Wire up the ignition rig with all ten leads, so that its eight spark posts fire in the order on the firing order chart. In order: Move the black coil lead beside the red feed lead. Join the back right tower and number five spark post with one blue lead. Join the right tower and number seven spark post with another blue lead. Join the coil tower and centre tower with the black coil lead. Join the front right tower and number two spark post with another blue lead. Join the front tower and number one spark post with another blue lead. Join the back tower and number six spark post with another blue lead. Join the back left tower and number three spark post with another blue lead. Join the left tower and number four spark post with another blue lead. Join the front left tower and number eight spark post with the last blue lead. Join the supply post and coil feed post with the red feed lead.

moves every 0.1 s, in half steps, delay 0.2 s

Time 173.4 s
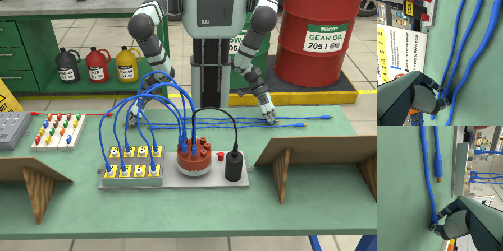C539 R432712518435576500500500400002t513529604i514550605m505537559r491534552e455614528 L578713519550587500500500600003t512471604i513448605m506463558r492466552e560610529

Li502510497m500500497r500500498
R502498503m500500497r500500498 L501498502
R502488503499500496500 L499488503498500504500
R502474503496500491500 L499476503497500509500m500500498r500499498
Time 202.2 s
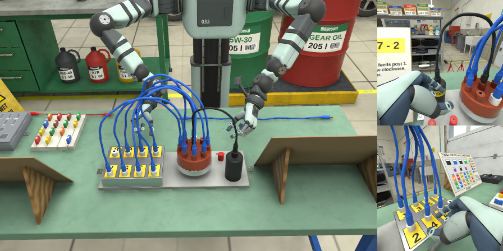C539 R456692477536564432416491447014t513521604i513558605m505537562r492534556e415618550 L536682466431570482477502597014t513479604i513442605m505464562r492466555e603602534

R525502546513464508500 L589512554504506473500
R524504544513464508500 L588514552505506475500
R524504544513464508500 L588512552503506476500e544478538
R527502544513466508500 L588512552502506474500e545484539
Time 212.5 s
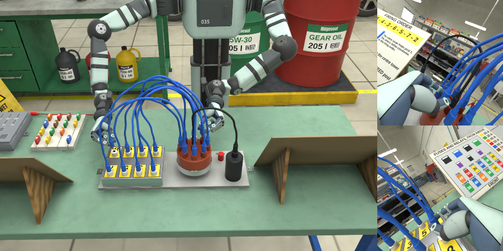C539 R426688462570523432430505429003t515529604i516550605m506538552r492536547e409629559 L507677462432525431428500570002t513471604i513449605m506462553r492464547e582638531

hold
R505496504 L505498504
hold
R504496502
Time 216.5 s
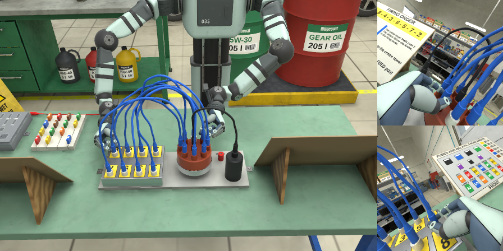C539 R427695462567525430429492430003t520530604i515553606m506538552r492536547e414638556 L508683463432522430429499570004t515471604i513448606m506462553r492464547e580641532

R502490503t499499500i500500499 L504498502t500501500i500500499
R501490502t499497500i500502500 L505496504t500503500i500498500
R501492504t498494500i500505500m500499503r500499502e496502505 L506494506t499507500i500494500m500501502r500501502
R496490512t496494500i499505500m500500505r500498505 L515490512t498507500m500500504r500501504
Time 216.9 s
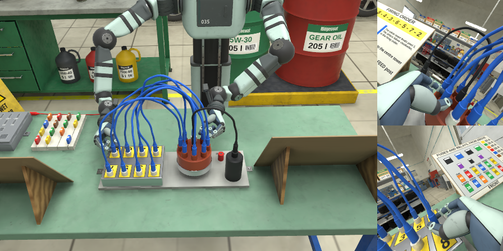C539 R427694462567526430429493430006t518527604i515554605m506538552r492536547e413636557 L508683463432523431429499570006t515473604i513447605m506462553r492464547e581641532

R493486519501500502500i498503500m500500506r500498505 L528488517502502499500t498504500i499497500m500500505r500502505
R501480531503498508500t496497501i498500500m500500505r500498505 L548490514507508493500m500500505r500501505
R515478545506494516500m500500505r500499504 L566494509511514488500m500500505r500501504
R537476555508490523500m500499504 L582500501515520483500m500500502r500500503
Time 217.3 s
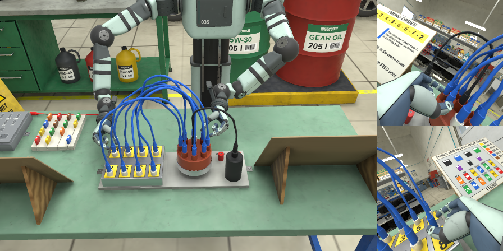C539 R426692466567528431430492429014t515522604i513559606m506537558r492534552e410633560 L514682465431526433430499572014t513479604i512442605m506463557r492466552e588638532

R555476562512488528500t499500500m500500502r500500502 L589506496519524478500m500500502
R559480559514488532500 L586510496519524475500m499500502
R551482552514486532500m500500501 L575510498518522473500
R541488540514486532500 L551506505517520472500
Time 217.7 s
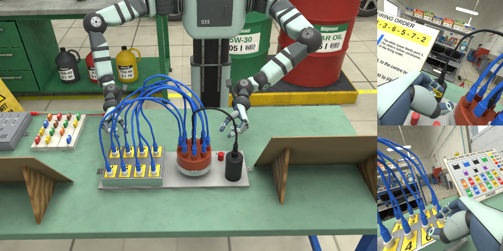C539 R435688476565543437436486424014t513521605i513558606m506536562r492534555e404625566 L529683465427542446441499580014t513479604i512442605m506463560r492466555e605633535

R531492532514486532500 L527504511518520469500m500500501e522466507
R528492527515486533500e489478524 L508502516517518467500
R524492525517488532500e492480517 L497502521514516467500e496482493
R523492523515488531500 L492500524514516467500e480472484
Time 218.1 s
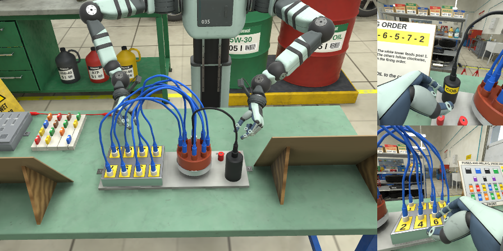C539 R443687485556567451450480416014t513521605i513558606m506536563r492534555e400616574 L539685467433566466455500589014t513479604i512442605m505463562r492466555e615623539

R524492522515488531500 L492502524514516467500e471462478
R524494522517488532500 L491500523513516465500
R524494522515486533500 L491502525513516465500
R525494524515486533500 L486506533511516466500
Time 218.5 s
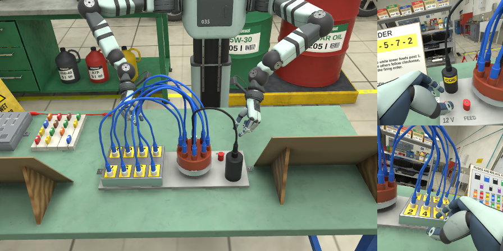C539 R448686490542583464462481410014t513521605i513558606m506536563r492534555e399611575 L537686472448583481466501594014t513479604i512442605m505463562r492466555e610616535

R525494524515488531500 L481510539511516466500
R525494524515488531500 L474514548507516464500
R524496525515488533500 L470518556506516465500
R525496524515488533500 L468518560505516463500
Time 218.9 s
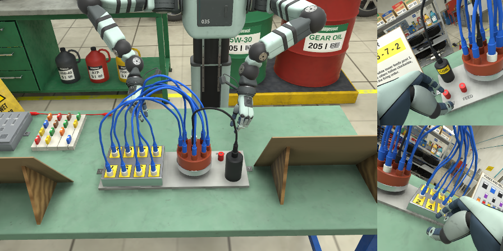C539 R453686495524595478475484405014t513521605i513558606m506536563r492534555e403604569 L533689480470595492478501598014t513479604i512442605m505463562r492466555e599611531

R525496524517488532500 L466520561505516463500e413500481
R525496524517488532500 L466520561505516463500e405500487
R525496524517488532500 L467522563504516466500e395486493
R524494522514488532500 L469520559504514466500e385472504
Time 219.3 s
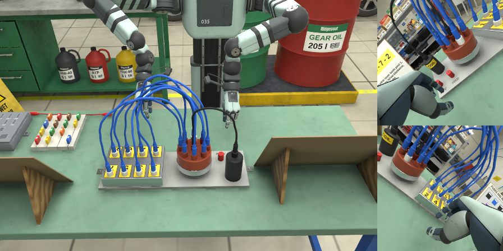C539 R457686501502600491487491401014t513521605i513558606m506536563r492534555e414594556 L527693493496600497491502600014t513479604i512442605m505463562r492466555e581610527

R522496522512490528500 L472516555503514469500e388476512
R517498518510492522500 L478512543502510474500e416486515
R512498511507494514500 L488508529502506484500e446494512
R509498506504498507500 L496504515502504492500e476496507
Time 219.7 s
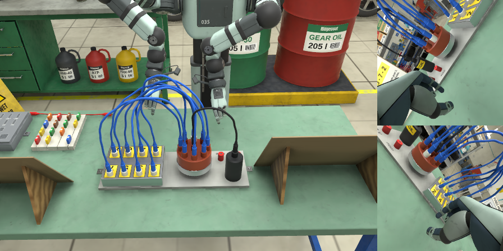C539 R461685505482598500495499400014t513521605i513558606m506536563r492534555e430587545 L521697504518598499502501600014t513479604i512442605m505463562r492466555e558605529

hold
hold
hold
hold
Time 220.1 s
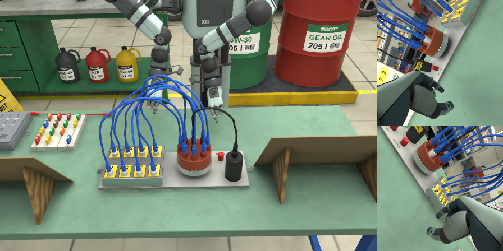C539 R462685505479598501496501400014t513521605i513558606m506536563r492534555e432586543 L520697506521598499504500600014t513479604i512442605m505463562r492466555e555604530

hold
B500498500
R501498502 B498493500
B496486500
B494478501
B492471501
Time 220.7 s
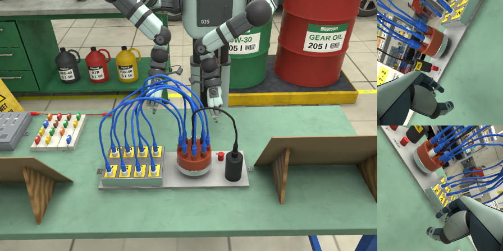C539 R461685505479598502496501400014t513521605i513558606m506536563r492534555e431586544 L520697506521598499504500600014t513479604i512442605m505463562r492466555e554604531

B490465501
B489459501
B487452501
B486448501
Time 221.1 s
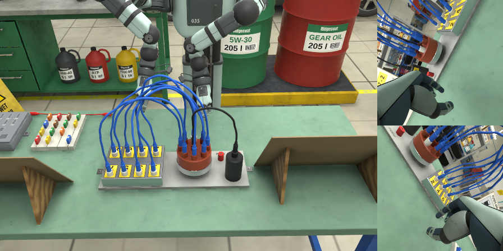C539 R447685509479598501496501400014t513521605i513558606m506536563r492534555e415586548 L506697510521598499503500600014t513479604i512442605m505463562r492466555e538604535

B485444501
B484441501
B483438501
B482437502
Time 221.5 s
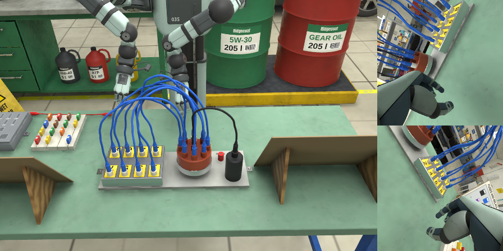C539 R424685515479598501496501400014t513521605i513558606m506536563r492534555e391586554 L483697516521598499503500600014t513479604i512442605m505463562r492466555e514604542

B483437502
B483437501
B483439501
B483441502
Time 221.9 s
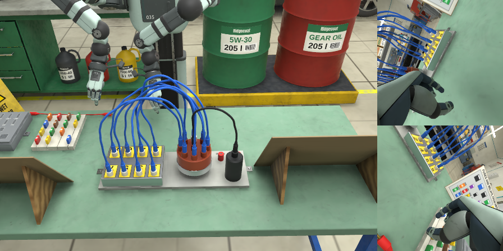C539 R397685523479598501497501400014t513521605i513558606m506536563r492534555e364586561 L456697524521598499502500600014t513479604i512442605m505463562r492466555e487604549

B485444502
B486448501
B487453501
B488458501
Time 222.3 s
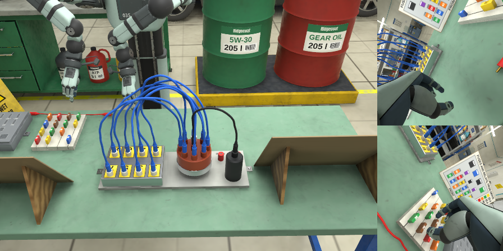C539 R372685529479598501497501400014t513521605i513558606m506536563r492534555e340586567 L431697531521598499502500600014t513479604i512442605m505463562r492466555e463604556

B490464501
B492470500
B494477500
B496485501
